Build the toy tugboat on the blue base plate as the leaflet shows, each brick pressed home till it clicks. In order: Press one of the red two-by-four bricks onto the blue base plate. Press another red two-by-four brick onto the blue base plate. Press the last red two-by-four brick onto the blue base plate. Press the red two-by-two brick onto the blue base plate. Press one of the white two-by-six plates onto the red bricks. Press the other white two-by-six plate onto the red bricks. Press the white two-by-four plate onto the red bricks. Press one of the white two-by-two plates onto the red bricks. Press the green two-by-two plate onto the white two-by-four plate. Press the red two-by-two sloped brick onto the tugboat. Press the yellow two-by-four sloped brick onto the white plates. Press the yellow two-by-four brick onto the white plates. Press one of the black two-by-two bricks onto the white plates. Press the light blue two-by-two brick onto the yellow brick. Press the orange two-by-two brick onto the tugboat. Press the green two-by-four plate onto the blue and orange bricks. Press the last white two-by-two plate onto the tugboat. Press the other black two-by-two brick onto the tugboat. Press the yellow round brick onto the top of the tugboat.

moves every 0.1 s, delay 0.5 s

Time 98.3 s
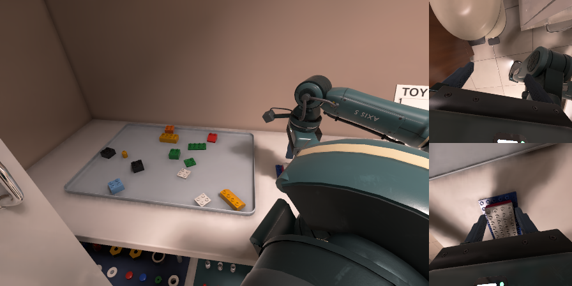C535 R556599356500600502516498599062e609552301 L437677191492599491552512584110e489602140 E450536

R446500502500505501500
R446501501500506501500
R446501501500506500500
R446501501500506500500
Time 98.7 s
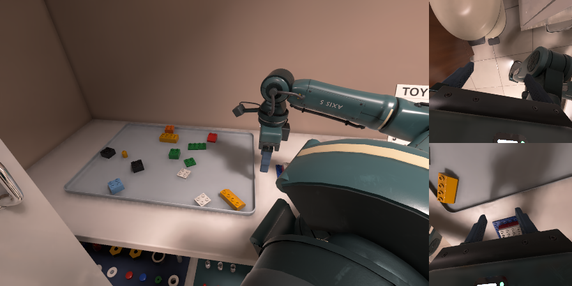C535 R537597356500600501522499598062e601549317 L437677191492599491552512584110e489602140 E450536

R446502502500506501500
R447504502500505501500
R453506501500505500500e457496517
R461507501500504500500e464496512
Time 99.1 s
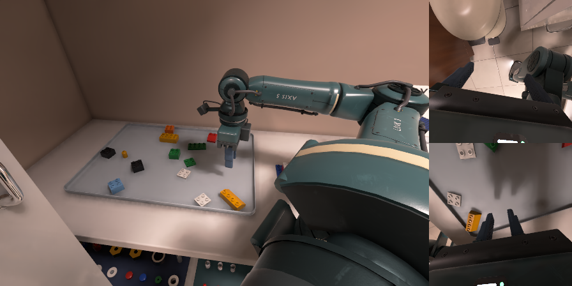C535 R510597357500600501531499595030e585547335 L437677191492599491552512584110e489602140 E450536

R477504501
R493501500500501501500
hold
R501500500
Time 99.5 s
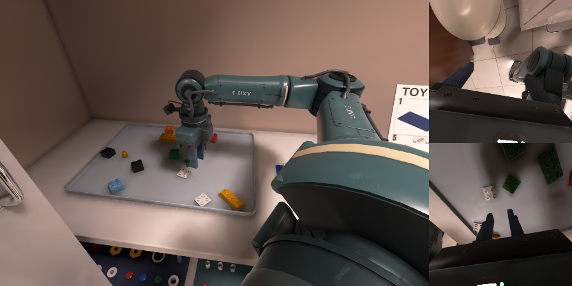C535 R487598357500600500538500592030e564545348 L437677191492599491552512584110e489602140 E450536

R500502500
R500509500
R500517500
R500520500
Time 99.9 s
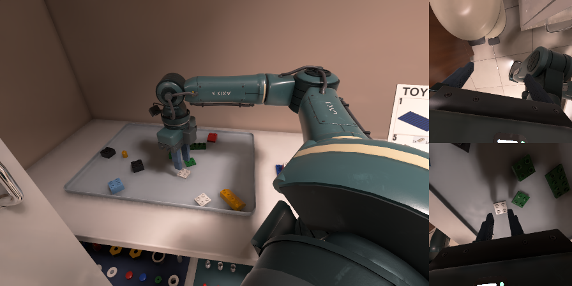C535 R479599357500600500542500591030e554544351 L437677191492599491552512584110e489602140 E450536

R500517500
R500511500
R500505500
hold
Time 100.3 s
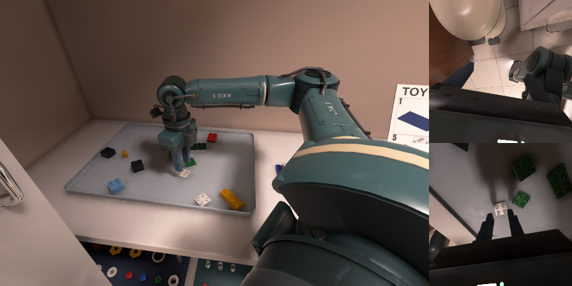C535 R479602357500600500542500591030e554544351 L437677191492599491552512584110e489602140 E450536

hold
R500500500500500500483
hold
hold
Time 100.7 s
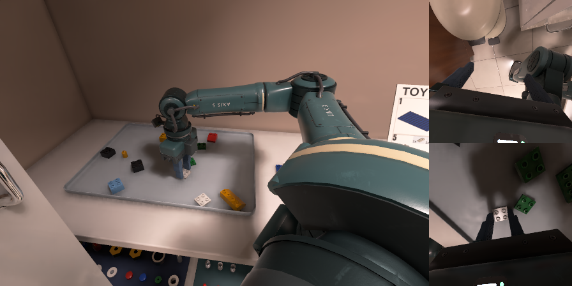C535 R479608357500600500542500591030e554546351 L437677191492599491552512584110e489602140 E450536

hold
hold
hold
R500493501
R503484500
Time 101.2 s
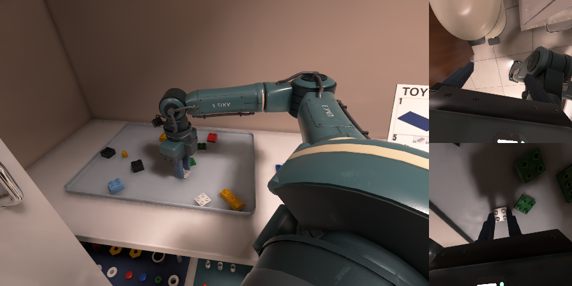C535 R479608357500600500542500591025e554547351 L437677191492599491552512584110e489602140 E450536

R516477499500499500500
R531475498500497500500
R543480498500496500500
R550487496500496499500
R553493496500497499500
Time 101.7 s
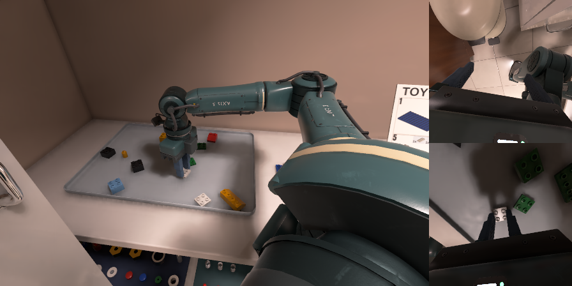C535 R479606357500600500542500591024e554546351 L437677191492599491552512584110e489602140 E450536

R554496496499496500500
R553499497499496500500
R553500497500496500500
R553500497500496499500e538508460
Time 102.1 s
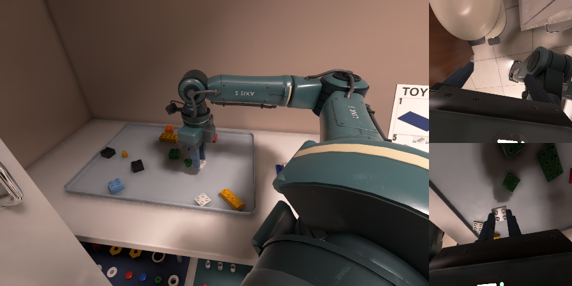C535 R494597357500600500538500593024e566545347 L437677191492599491552512584110e489602140 E450536

R554500496500496499500e534510458
R553500496499496500500e531508456
R554500496499496500500e526507455
R554500497500496499500e521507457
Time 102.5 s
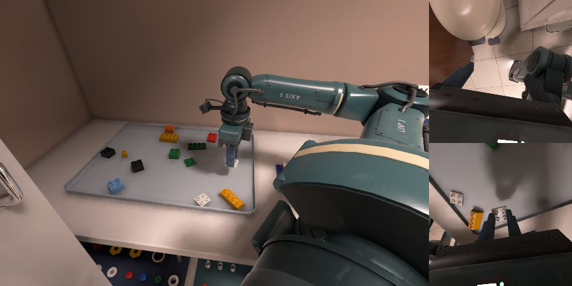C535 R517595355499600500532500595024e586547334 L437677191492599491552512584110e489602140 E450536

R553501497500497499500
R554501497500497500500e514494458
R553501497500496500500e512489459
R553503497500496499500e509495462
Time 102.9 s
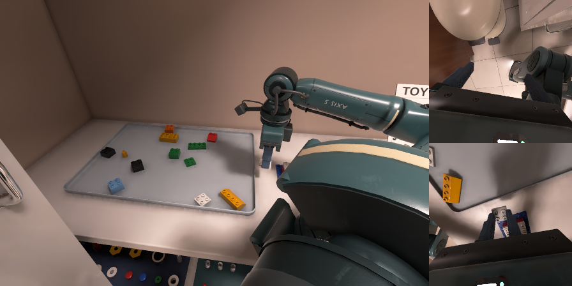C535 R537595354499600500527500596024e602550316 L437677191492599491552512584110e489602140 E450536

R552504497500496499500e506502467
R546507497500496500500e503501475
R538509497500497500500e502501480
R522506499e501500489
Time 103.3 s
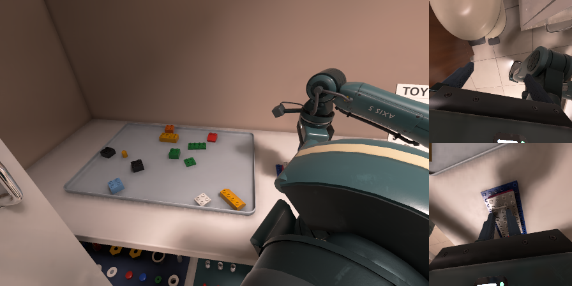C535 R564596352499600500522500598024e610551297 L437677191492599491552512584110e489603140 E450536

Re500500498
hold
hold
hold
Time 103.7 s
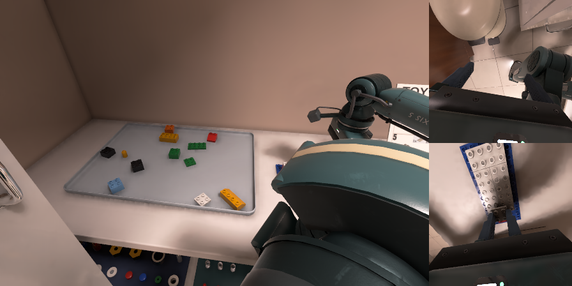C535 R585598351500600500516500599024e613550283 L437677191492599491552512584110e489602140 E450536

hold
hold
hold
hold
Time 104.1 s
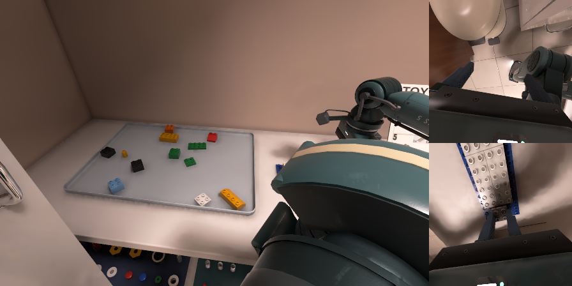C535 R589599351500600500515500599024e613550280 L437677191492599491552512584110e489602140 E450536

R500501500500499500500
R500503499500499499500
R501505499
R501506500
R500505501
R499504500
hold
R500501498
R500501500
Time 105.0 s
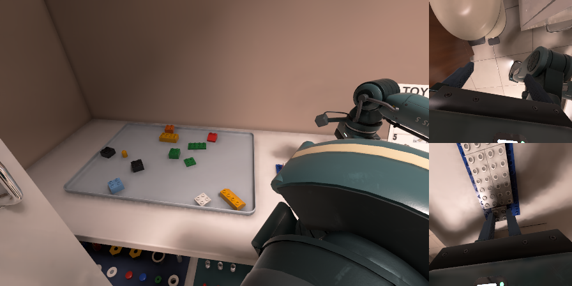C535 R588600351501600500514500599024e613550280 L437677191492599491552512584110e489602140 E450536

R500502502
R500505501
R501509499
R501512499e500506497
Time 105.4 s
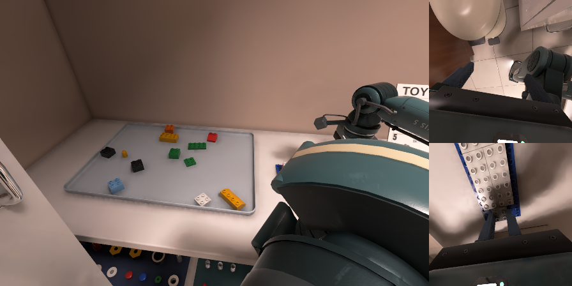C535 R588602351501600500514500599024e613550280 L437677191492599491552512584110e489602140 E450536

R501513499500500500500
R501514499
hold
hold
